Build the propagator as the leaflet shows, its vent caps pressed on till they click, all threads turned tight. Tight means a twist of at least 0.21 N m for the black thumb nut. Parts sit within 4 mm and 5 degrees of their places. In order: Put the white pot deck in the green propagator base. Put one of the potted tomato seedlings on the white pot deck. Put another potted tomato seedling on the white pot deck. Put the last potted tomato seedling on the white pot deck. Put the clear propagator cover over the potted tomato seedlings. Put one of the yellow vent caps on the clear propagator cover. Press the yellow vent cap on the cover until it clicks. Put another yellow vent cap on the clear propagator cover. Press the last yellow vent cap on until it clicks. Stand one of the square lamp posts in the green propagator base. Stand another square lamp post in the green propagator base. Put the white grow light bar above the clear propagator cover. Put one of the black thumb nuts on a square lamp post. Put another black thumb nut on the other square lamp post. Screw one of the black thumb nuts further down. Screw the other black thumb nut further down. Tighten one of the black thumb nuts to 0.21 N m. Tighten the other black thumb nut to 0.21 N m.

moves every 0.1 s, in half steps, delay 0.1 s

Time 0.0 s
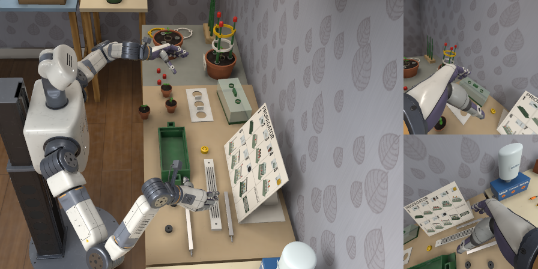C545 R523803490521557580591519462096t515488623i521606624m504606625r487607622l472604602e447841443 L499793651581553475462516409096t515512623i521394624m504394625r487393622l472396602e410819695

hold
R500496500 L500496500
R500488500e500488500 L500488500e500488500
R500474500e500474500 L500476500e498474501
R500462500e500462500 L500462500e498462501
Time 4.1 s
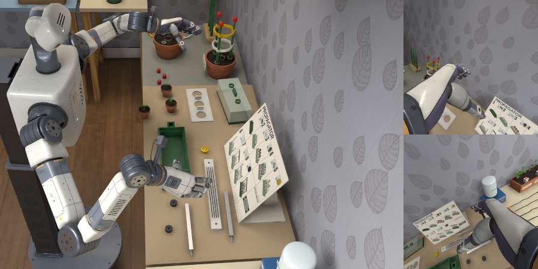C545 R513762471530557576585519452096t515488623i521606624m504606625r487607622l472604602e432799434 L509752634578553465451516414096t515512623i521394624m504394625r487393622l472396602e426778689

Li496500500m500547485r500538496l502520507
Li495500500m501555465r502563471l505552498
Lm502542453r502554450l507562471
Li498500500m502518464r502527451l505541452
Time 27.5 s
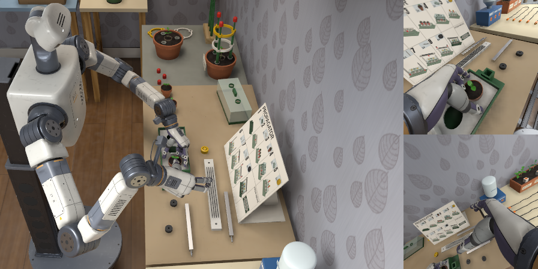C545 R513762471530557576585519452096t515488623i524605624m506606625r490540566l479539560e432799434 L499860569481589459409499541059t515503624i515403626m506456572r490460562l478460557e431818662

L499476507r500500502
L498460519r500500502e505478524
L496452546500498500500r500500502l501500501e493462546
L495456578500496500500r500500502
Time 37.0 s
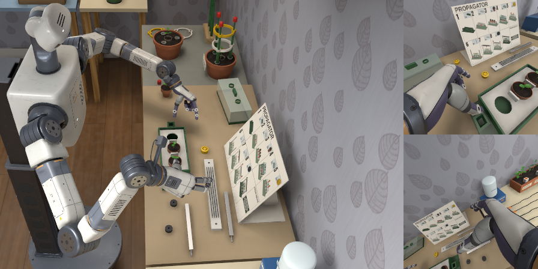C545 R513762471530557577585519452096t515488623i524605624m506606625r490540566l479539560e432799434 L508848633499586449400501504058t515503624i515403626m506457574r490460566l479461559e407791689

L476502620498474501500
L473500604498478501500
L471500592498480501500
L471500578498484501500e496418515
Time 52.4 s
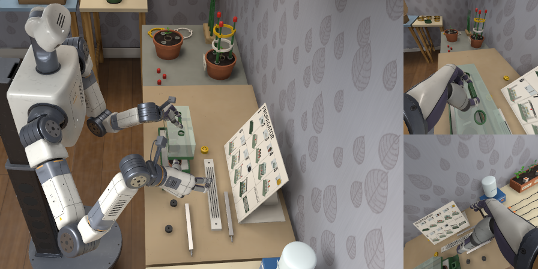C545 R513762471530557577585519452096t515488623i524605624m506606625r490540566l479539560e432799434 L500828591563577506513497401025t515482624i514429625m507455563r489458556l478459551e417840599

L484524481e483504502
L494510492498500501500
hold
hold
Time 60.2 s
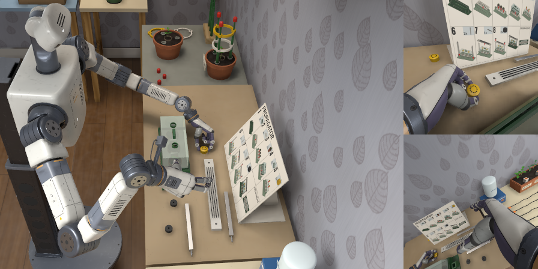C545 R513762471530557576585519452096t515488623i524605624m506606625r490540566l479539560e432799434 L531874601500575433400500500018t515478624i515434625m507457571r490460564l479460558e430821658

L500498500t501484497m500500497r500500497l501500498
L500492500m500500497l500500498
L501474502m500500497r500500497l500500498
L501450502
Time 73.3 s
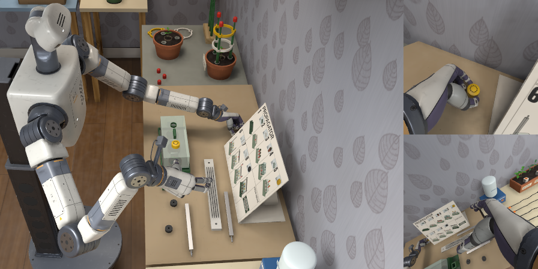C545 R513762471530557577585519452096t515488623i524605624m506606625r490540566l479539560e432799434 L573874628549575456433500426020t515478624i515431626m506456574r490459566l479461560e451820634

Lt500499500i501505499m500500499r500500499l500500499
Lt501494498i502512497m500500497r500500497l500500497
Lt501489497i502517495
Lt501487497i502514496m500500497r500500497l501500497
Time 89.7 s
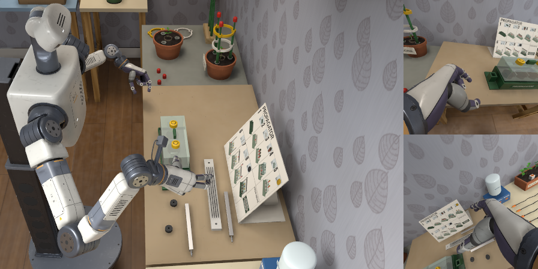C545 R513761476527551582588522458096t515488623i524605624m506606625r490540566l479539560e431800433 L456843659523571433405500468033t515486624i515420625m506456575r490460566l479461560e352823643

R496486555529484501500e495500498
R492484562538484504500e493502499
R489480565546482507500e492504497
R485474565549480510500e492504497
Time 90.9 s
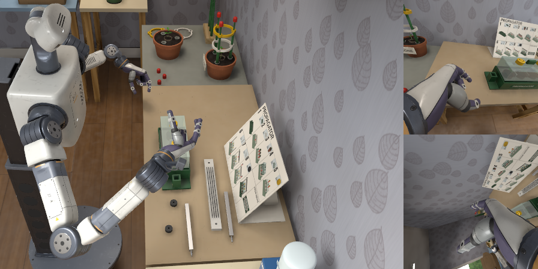C545 R507738506502438579568559544096t515488623i524605624m506606625r490540566l479539560e426801431 L456843659523571433405500468033t515486624i515420625m506456575r490460566l479461560e352823643

R548496470587492569500e485502496
R562520459584496577500e485504496
R571548455584498582500e485504496
R577580452582500587500e485502496
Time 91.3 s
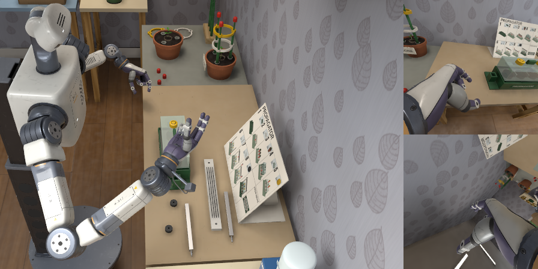C545 R520738497541414532535547581096t515488623i524605624m506606625r490540566l479539560e423801430 L456843659523571433405500468033t515486624i515420625m506456575r490460566l479461560e352823643

R576612455580504592500e484500494
R569644458578508598500
R552670466575510600500
R532694474574514604500e485502496
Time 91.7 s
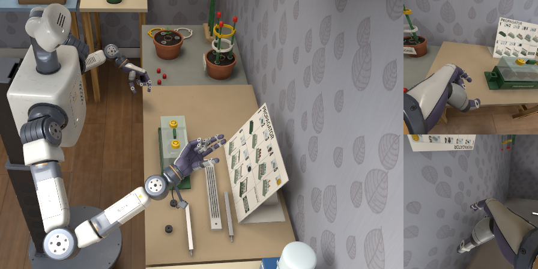C545 R537764487589455489518511598096t515488623i524605624m506606625r490540566l479539560e420802429 L456843659523571433405500468033t515486624i515420625m506456575r490460566l479461560e352823643

R507712483573518609500e488504499
R487704491570520604500e493504499
R481670489567526588500e499504503
R483632484563534572500e504504505
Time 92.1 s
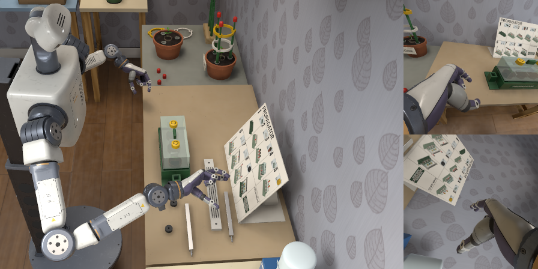C545 R538810483589537474535479591096t515488623i524605624m506606625r490540566l479539560e418803430 L456843659523571433405500468033t515486624i515420625m506456575r490460566l479461560e352823643

R482612482559538563500e507504505
R478602486554538556500e507506505
R472592489548540553500e507506505
R472582492543540548500e507506505
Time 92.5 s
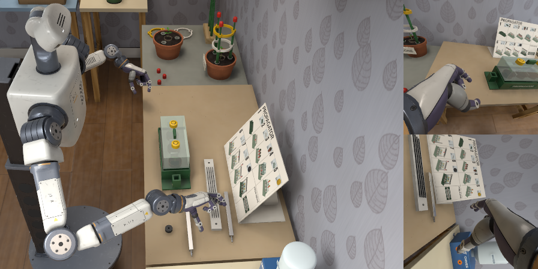C545 R532835480555581480569470566096t515488623i524605624m506606625r490540566l479539560e419804431 L456843659523571433405500468033t515486624i515420625m506456575r490460566l479461560e352823643

R469576495540540545500e505506506
R469566495534538539500e505506506
R471556496528536535500e504504505
R474548497524532531500e506504504
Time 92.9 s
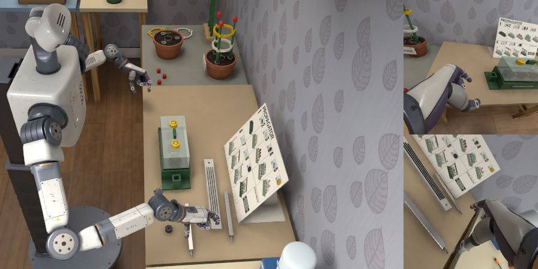C545 R524851479523597493591481536096t515488623i524605624m506606625r490540566l479539560e420805432 L456843659523571433405500468033t515486624i515420625m506456575r490460566l479461560e352823643

R479538497519528526500e504502505
R479532499515524522500e504502503
R484524499512520516500e504502503
R488520499509514514500e501502502
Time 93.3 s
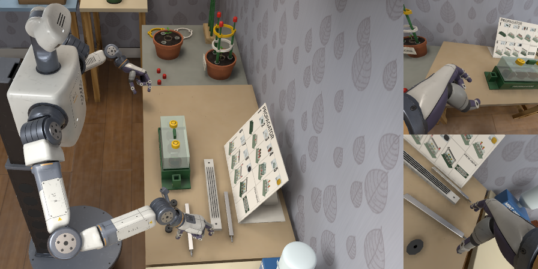C545 R519859479504600503599495516096t515488623i524605624m506606625r490540566l479539560e421806433 L456843659523571433405500468033t515486624i515420625m506456575r490460566l479461560e352823643

R491512500506510508500e501500502
R496506500
hold
hold
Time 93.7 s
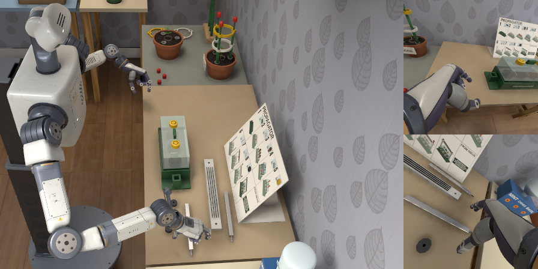C545 R517862479500600507600500509096t515488623i524605624m506606625r490540566l479539560e421806433 L456843659523571433405500468033t515486624i515420625m506456575r490460566l479461560e352823643

R500518500t500504501i500494501m500495500
R501534502499498503500t500512501i500485501m500488500
R499538503i500486501m500488500
R501528502500500500500t500513500i500489500m500488500
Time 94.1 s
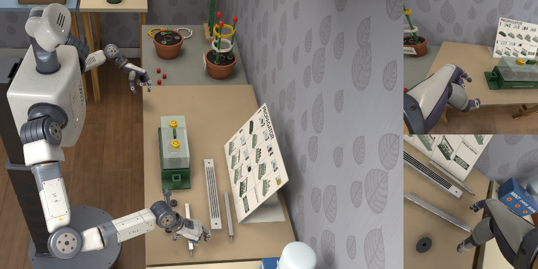C545 R517866479498600507599501510086t515496624i524594626m506598625r490540566l479539560e421808434 L456843659523571433405500468033t515486624i515420625m506456575r490460566l479461560e352823643

R499518498t500512500i500489500m500488500
Rt500513500i500489500m500488500
Rt500513500i500489500m500488500
Rt500504500i500499500m500498500
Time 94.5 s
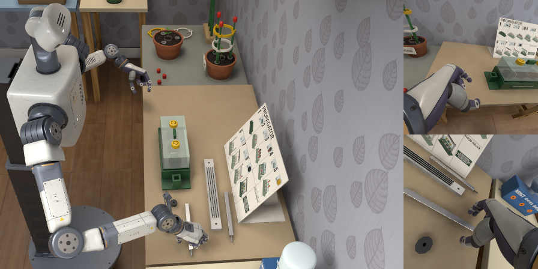C545 R517869479499600507599500510056t515511624i524581626m506583625r490540566l479539560e421809435 L456843659523571433405500468033t515486624i515420625m506456575r490460566l479461560e352823643

Rt501517498i499492499m500492498r500501498l500500498
Rt500503500i500497500m500495500r500501500l500499500
Rt500502500
R500500504t500507499i500495499m500496500r500500501l501500500
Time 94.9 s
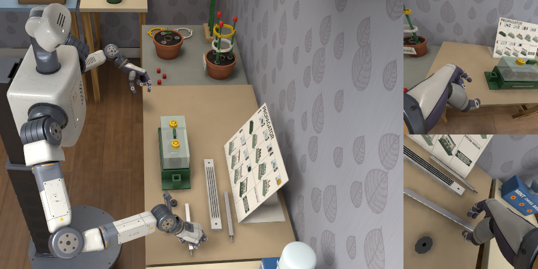C545 R517869479499600507599500510038t516522624i524574625m506575625r490540565l479539559e421809435 L456843659523571433405500468033t515486624i515420625m506456575r490460566l479461560e352823643

R502498517t500498500i500501500m501500500l500501500
R501498526502498499500i500501500
R501498520m500501501
R499500507
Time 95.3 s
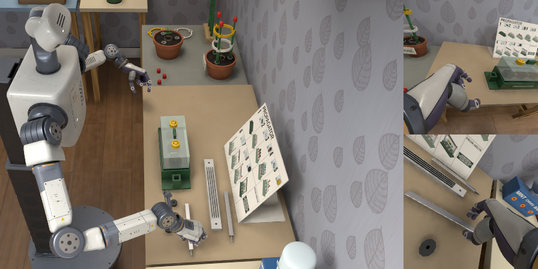C545 R518869482499600507599500511040t515520624i524574625m507575625r490540566l479539559e421810436 L456843659523571433405500468033t515486624i515420625m506456575r490460566l479461560e352823643

hold
hold
R500516500499500498500t500505500i500495500m500494499
R499530498
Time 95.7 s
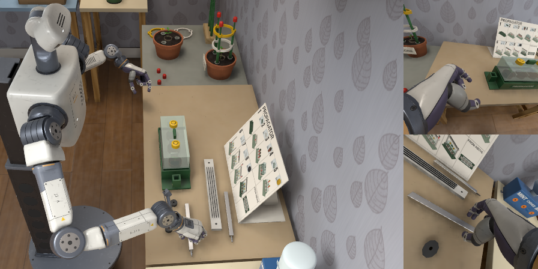C545 R518870483500600507599500511039t515519624i524574625m506573626r490540566l479540559e421810437 L456843659523571433405500468033t515486624i515420625m506456575r490460566l479461560e352823643

R499528498i500495500m500494500
R502514499t500503500i500495500m500495500
R500506500t500503500i500495500m500495500
Ri500495500m500495500
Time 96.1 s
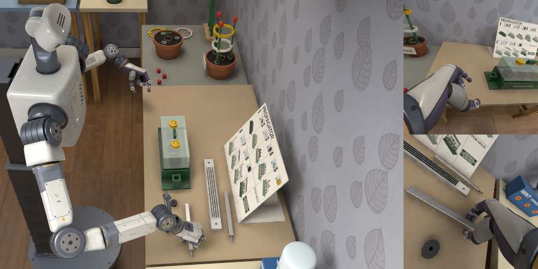C545 R517874483500600507599499511027t515524624i524566625m506566625r490540566l479540559e421812438 L456843659523571433405500468033t515486624i515420625m506456575r490460566l479461560e352823643

R500500500t500503500i500495500m500495500
Rt499503500i500495500m500495500
Rt499504500i500495500m500495500
Rt500504500i500495500m500495500
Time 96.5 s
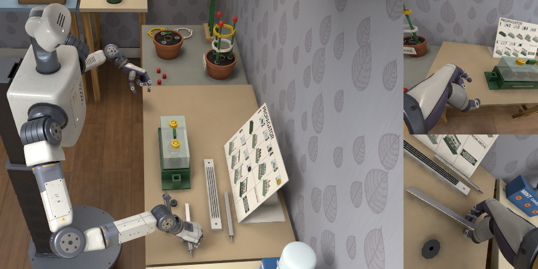C545 R517874483500600507599499511017t515528624i524560626m506560625r490540566l479540559e421812438 L456843659523571433405500468033t515486624i515420625m506456575r490460566l479461560e352823643

Rt500504500i500495500m500495500
Rt500499500i500494500m500497500
Rt500504499i499498499m500498499
Rt501513497i499496498m500496497r500500498l500500498
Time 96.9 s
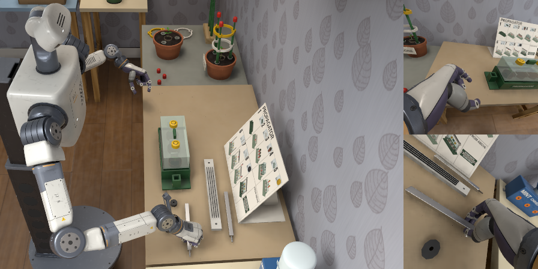C545 R517874483500600507599499511014t515528624i524556626m506556626r490540566l479540559e421812438 L456843659523571433405500468033t515486624i515420625m506456575r490460566l479461560e352823643

Rt502521494i498493497m499493496r500500497
R500498500t502521493i498491496m499492495l501500497
R500492500t502520493i498489496m499490495r500500497
R500472500r500500497l501501498
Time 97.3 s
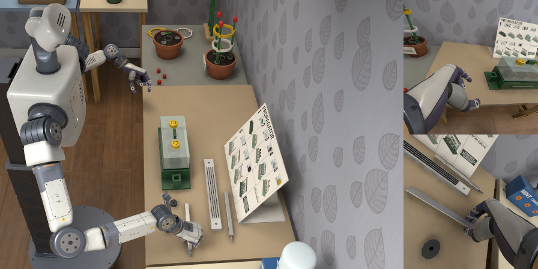C545 R517873483500600507599499511011t515531624i523557625m506557625r490540563l479540556e421812438 L456843659523571433405500468033t515486624i515420625m506456575r490460566l479461560e352823643

R500446500l501501498
R500416500496496495500m500490496r500500497l500500498
R498390501493492490500l500500498
R498374501489486487500
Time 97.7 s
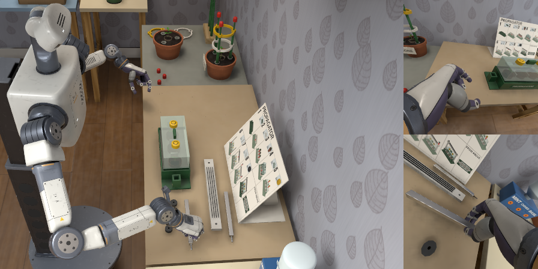C545 R517857482504600504599496514011t515531624i524557626m507557625r490540559l479540554e421806433 L456843659523571433405500468033t515486624i515420625m506456575r490460566l479461560e352823643

R497370504486484485500r500501497l500501498
R497368508484482481500
R494370516483480479500
R491378536482478477500r500501499l500501499
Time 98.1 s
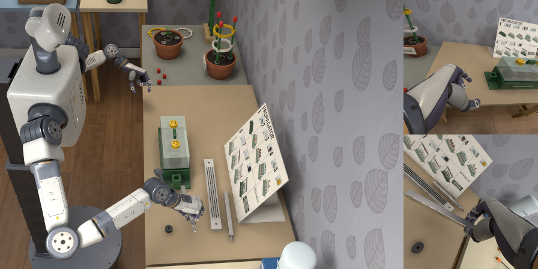C545 R517830484517598494595485527011t515531624i524557626m507557625r490541557l478541552e422797428 L456843659523571433405500468033t515486624i515420625m506456575r490460566l479461560e352823643

R486390558482478477500e529480501
R481412585481480478500e546500518
R480434605481478478500r499501499 L500500500
R477454622482476476500
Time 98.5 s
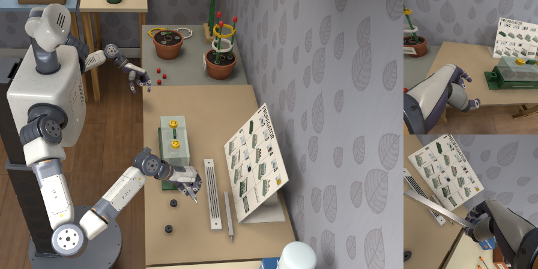C545 R514810500535593485586475545011t515531624i524557626m507557625r490542556l478542551e431796431 L456843659523571433405500468033t515486624i515420625m506456575r490460566l479461560e352823643

R475470628481476474500
R473478628479478475500
R472480631479476475500
R474480630479476475500
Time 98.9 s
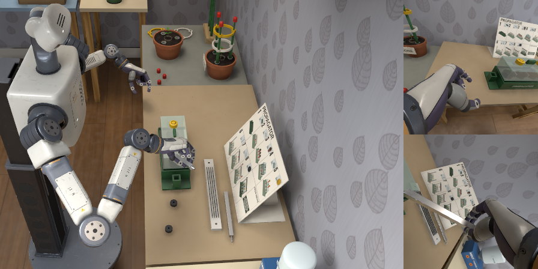C545 R509804526554581480571468562011t515531624i524557626m507557625r490542556l478542551e445805447 L456843659523571433405500468033t515486624i515420625m506456575r490460566l479461560e352823643

R475480628479474475500e564518591
R475480628480474472500e560508593
R473480628480474472500e556504597
R473482628479476475500e553498601
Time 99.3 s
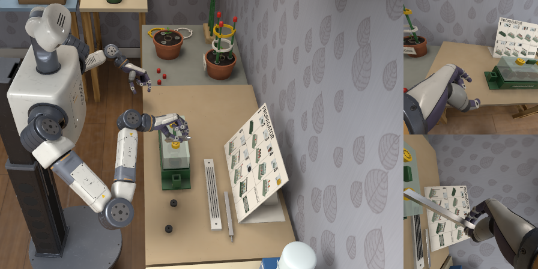C545 R504799553573565480552466579011t515531624i524557626m507557625r490542556l478542551e458808467 L456843659523571433405500468033t515486624i515420625m506456575r490460566l479461560e352823643

R473480628479476475500
R474482626479476475500
R474482626481474474500
R476480625481474474500e530472594
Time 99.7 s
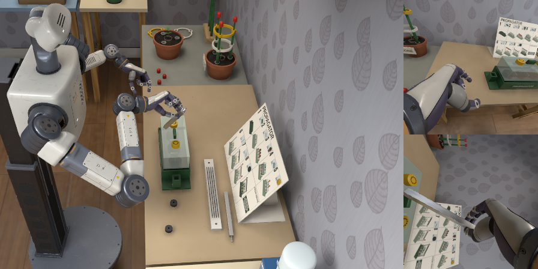C545 R499795580587548485531472591011t515531624i524557626m507557625r490542556l478542551e466805489 L456843659523571433405500468033t515486624i515420625m506456575r490460566l479461560e352823643

R475480628479476475500t503520494m499489495r500501500e529464597
R476482625480478476500e532444594
R476490625482478477500e527436589
R477510622482478477500e505468584
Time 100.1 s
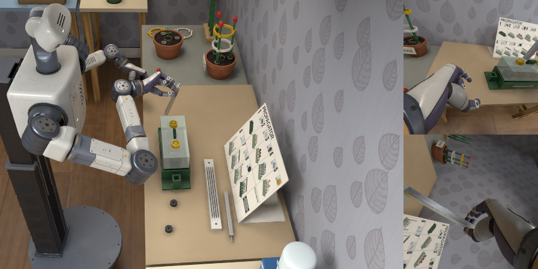C545 R494791607596529494511482598011t515531624i524557625m507556625r490543556l478542551e472795510 L456843659523571433405500468033t515486624i515420625m506456575r490460566l479461560e352823643

R479538612483478479500e484506572
R484574586484478481500e461556543
R490600554485480483500e443594510
R496610524486484485500e436602487
